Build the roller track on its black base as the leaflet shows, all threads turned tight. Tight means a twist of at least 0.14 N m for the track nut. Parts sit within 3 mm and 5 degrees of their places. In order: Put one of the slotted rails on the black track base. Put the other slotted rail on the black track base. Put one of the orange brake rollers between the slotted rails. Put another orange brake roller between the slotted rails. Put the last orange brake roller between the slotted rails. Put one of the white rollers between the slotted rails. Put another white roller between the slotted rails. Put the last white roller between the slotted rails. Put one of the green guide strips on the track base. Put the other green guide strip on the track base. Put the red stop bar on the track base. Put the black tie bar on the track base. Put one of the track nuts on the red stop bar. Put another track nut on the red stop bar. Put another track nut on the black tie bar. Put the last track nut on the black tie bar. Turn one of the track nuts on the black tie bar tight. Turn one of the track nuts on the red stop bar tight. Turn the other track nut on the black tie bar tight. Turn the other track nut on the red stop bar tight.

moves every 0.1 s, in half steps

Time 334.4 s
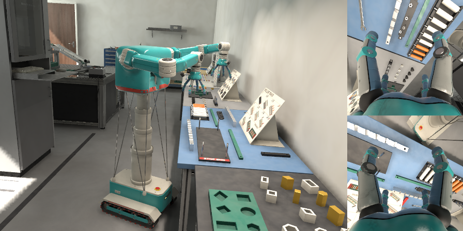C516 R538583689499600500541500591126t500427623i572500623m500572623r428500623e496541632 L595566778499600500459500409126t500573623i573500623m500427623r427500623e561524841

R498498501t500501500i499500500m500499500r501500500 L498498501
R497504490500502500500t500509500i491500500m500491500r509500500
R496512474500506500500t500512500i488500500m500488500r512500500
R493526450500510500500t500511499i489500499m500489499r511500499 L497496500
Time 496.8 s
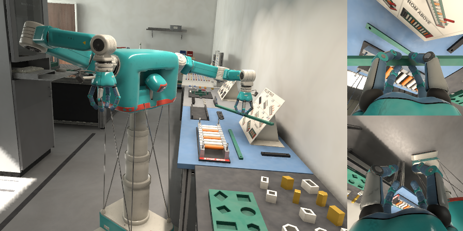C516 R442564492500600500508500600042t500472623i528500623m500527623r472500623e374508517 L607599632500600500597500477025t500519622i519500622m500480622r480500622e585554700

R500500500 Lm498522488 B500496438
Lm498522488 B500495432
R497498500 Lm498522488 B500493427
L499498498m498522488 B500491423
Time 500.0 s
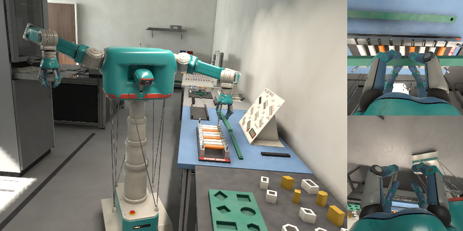C516 R359565579500600500561500579042t500472623i528500623m500527623r472500623e317508637 L574599607500600500569500428025t500519622i519500622m500480622r480500622e592554677

L501498502m497522488
R500494507 Lm497522488
Lm497522488
Lm497522488
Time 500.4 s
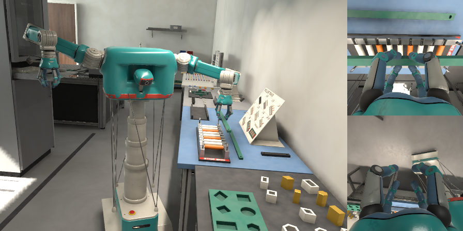C516 R359564581500600500562500579042t500472623i528500623m500527623r472500623e316509638 L573599606500600500568500427025t500519622i519500622m500480622r480500622e592554675

Lm497522488
R498498501 L498496501m497522488
Lm497522488
L500498503m497522488 B500500500
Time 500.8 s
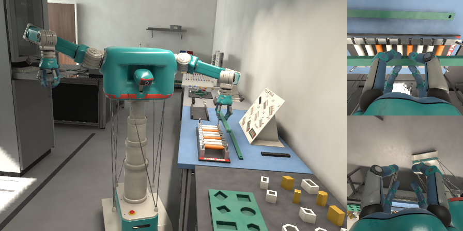C516 R358565580500600500562500579042t500472623i528500623m500527623r472500623e316509638 L573599606500600500568500427025t500519622i519500622m500480622r480500622e592554675

L504508505m497522488
R502498499 L508522507m497522488
L509534516m497522488
L510540520498502501500m497522488
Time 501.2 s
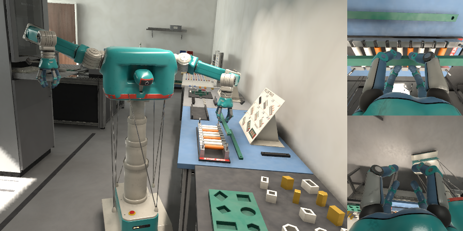C516 R358565580500600500562500579042t500472623i528500623m500527623r472500623e316509638 L574604607500600500568500427025t500519622i519500622m500480622r480500622e593556677

L509540513m497522488
L505532504m497522488
L501516502m497522488
Lm497522488
